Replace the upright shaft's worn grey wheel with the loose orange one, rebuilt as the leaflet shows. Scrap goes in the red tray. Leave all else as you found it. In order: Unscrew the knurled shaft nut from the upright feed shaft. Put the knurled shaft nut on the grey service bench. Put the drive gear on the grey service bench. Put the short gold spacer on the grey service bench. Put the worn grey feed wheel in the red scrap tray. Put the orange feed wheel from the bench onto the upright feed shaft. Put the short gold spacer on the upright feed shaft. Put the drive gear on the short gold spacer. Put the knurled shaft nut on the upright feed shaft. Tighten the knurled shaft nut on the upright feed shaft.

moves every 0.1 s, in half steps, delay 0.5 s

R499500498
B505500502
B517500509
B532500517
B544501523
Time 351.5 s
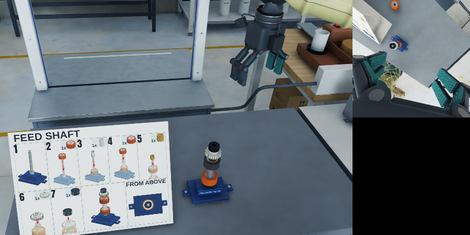C537 R556608445500600500585500553112e663573395

R493502504 B551501527
B553501526
B547501524
B536501519
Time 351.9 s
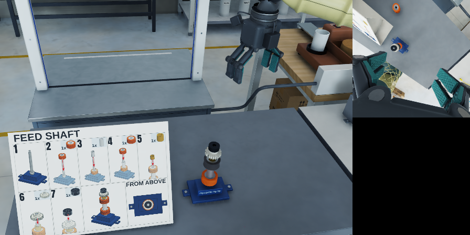C537 R548607450500600500584500555112e656573403

R504498495 B522500510
hold
hold
hold
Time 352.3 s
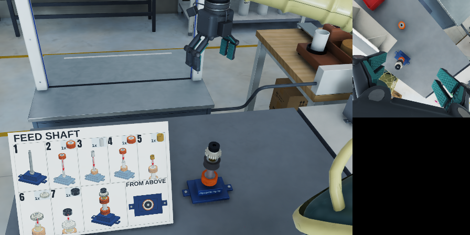C537 R524608463500600500580500560112e638573421

hold
hold
hold
hold
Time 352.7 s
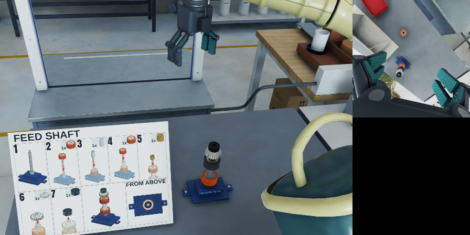C537 R515608468500600500578500562112e627573432

hold
hold
hold
R505506489500512500460
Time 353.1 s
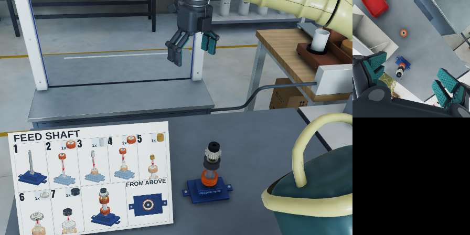C537 R515608468500600500578500563112e627573432

R510516479500528500460
R518530462500548500460
R526542449500568500460e542488472
R531548441500578500483e548488468
R533550437500584500500e547484462
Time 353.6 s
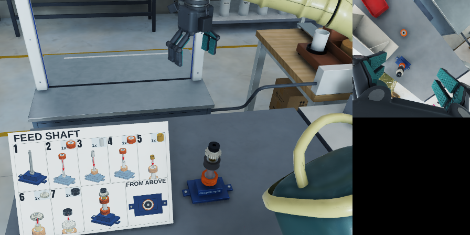C537 R515608468500600500578500562112e627573432

R533550437500586500500e543480457
R532550436498584501500e538478453
R532550436498584501500e535474448
R533550437500584500500e532476450
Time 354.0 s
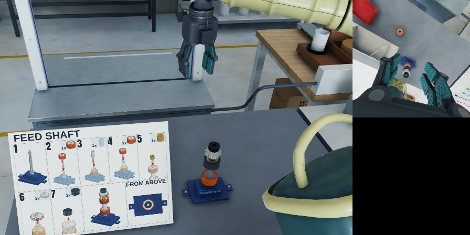C537 R520616459500600500597500525056e636570425

R532550443500582500500e534500480
R528552448498578501500e538528511
R520554465498554501500e530542531
R512550478499526498500e518544538
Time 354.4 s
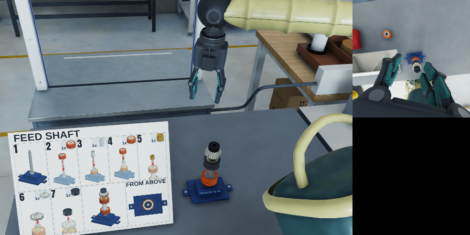C537 R527627445500600500593500462056e645565415

R502538489499508498500e507536536
R499526496e504528528
R500512500e504516517
hold
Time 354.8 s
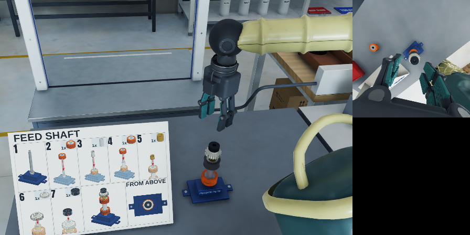C537 R533637434500600501560501420056e651566413

R499500498500500500500
R499500498
R498500501500500500490
R498508501e499510510
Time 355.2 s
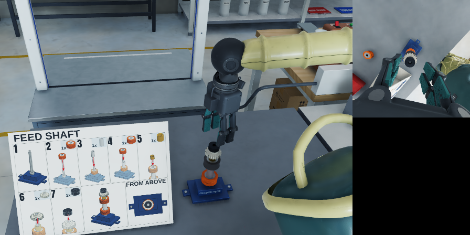C537 R534646431500600500550500414056e653574420

R496520501e498520523
R494534502e497530531
R494540502e495526529
R496536501e495516518
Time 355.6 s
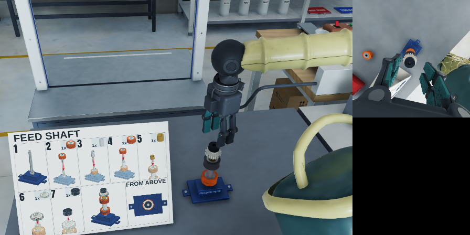C537 R534646431500600500550500414056e653575421

R499524498e498506508
R498512497
R499504498
hold
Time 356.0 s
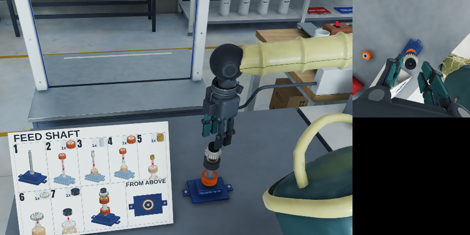C537 R534650432500600500550500414046e653578425

hold
hold
hold
hold
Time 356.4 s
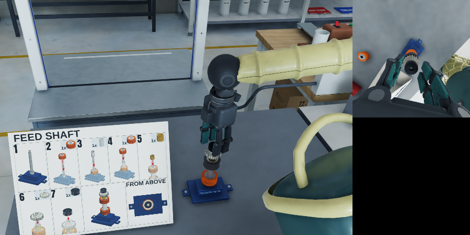C537 R533656432500600500550500414046e652580427

R499498498
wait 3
R498500501500500500474
hold
R499500498
hold
hold
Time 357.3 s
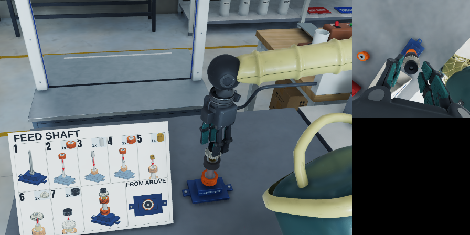C537 R533656432500600500551500414046e652580427

hold
R499500498500498500500
R499500498500490500500
R499500498500466500500
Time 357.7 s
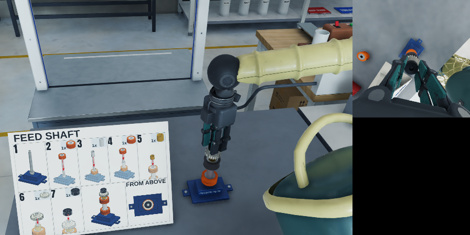C537 R533656432500600500551500414029e652580427

R499500498500428500500e505536526
R500500500500400500500
R498500501500390500500e506548534
R497500499500386500500
R497500499500388500500e503540529
R497500499500390500500
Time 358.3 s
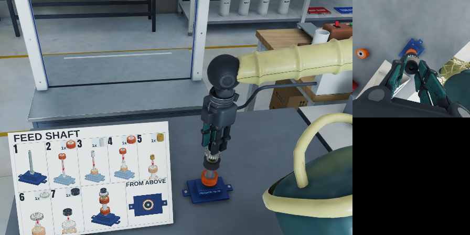C537 R533656432500600500560500420029e652581428

R497500499500392500500e499536524
R497500499500394500500
R497500499500396500500e499532520
R497500499500394500500
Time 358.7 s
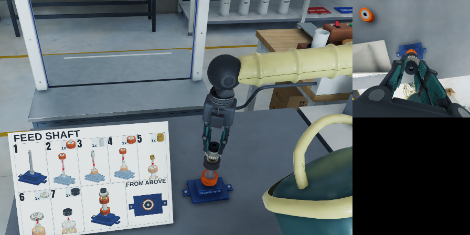C537 R533656432500600500599500485028e653591435

R497500499500394500500e496528519
R497500499500396500500
R497500499500396500500e497526517
R497500499500394500500
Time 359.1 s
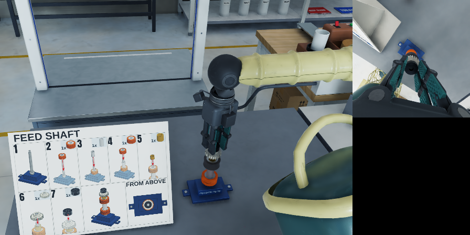C537 R533656432500600500579500561028e653598440

R497500499500394500500
R497500499500394500500e497524514
R497500499500394500500
R497500499500394500500
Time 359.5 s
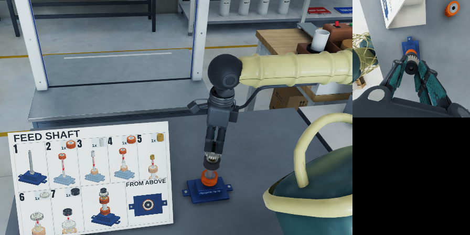C537 R533656432500600500503500600028e652605444

R497500499501396502500e496524512
R497500499501396502500
R497500499500394500500
R497500499500394500500e493522512
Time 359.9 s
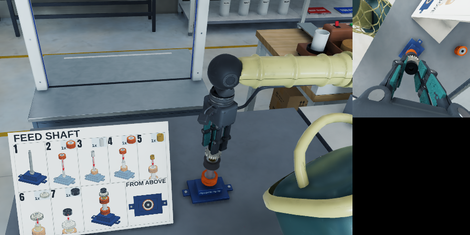C537 R533656432500600500431501572028e652610447

R497500499500396500500
R497500499500396500500
R499500498501396502500e498520508
R499500498500394500500
